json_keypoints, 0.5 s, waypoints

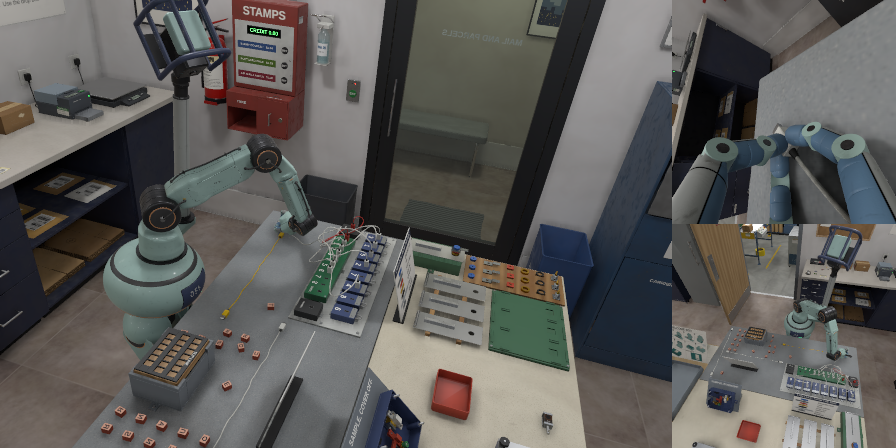R 222 477 895, -61 62 -50, 35 -36 -87, 5, tips 0 -5 142, 13 3 145, -13 3 145. Base. Camera 882 -1197 2023, -21 82 -53, 95 29 8
{"arm": {"points": [294.6, 403.2, 954.9, 217.3, 481.7, 905.7, 226.1, 472.7, 884.0], "thumb": [0.0, -4.9, 141.9], "index": [12.6, 2.9, 144.6], "middle": [-13.4, 3.0, 144.9]}, "base": [0.0, 0.0, 0.000]}

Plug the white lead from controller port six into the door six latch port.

{"arm": {"points": [294.6, 403.1, 977.9, 216.4, 482.8, 931.3, 227.2, 471.6, 904.4], "thumb": [0.0, 7.7, 133.6], "index": [-14.5, -8.0, 124.5], "middle": [14.4, -8.2, 124.8]}}
